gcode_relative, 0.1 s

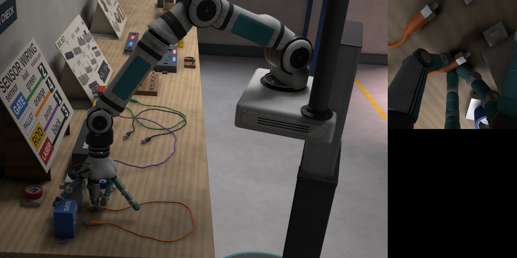R 486 451 16, -6 20 -98, 30 -93 -21, 12, tips 0 -14 147, 111 -36 131, 8 11 146, -8 12 146, -112 -36 130. Base. Camera -67 1551 902, 23 -86 -46, -96 -29 7

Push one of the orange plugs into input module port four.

G91 G1 X-0.2 Y0.7 Z1.5 A0.0 B0.0 C0.0 S0.0
M100 (middle) 0.1 -1.2 -0.8
